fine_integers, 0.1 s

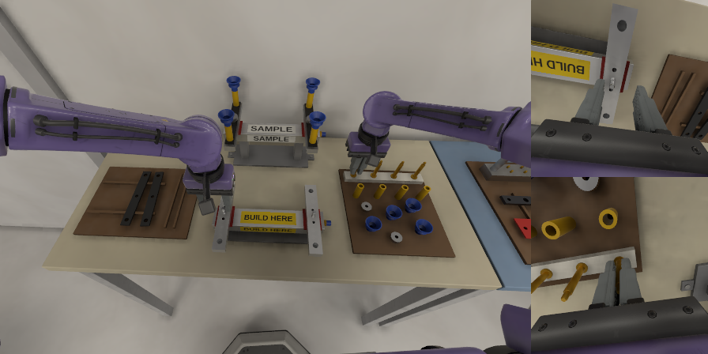R 570 -293 904, 0 0 -100, 9 100 0, 9. L 439 93 956, 0 0 -100, 9 100 0, 42. Base. Camera 124 -5 1464, 61 -3 -79, -5 -100 0
57027,-29308,90392,1389,31355,4,886,43942,9274,95616,1466,31350,-26,4194,0,0,0

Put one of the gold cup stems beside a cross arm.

57030,-29284,90360,1399,31360,6,0,45952,14406,95935,1132,31367,-31,4344,-1,0,-3
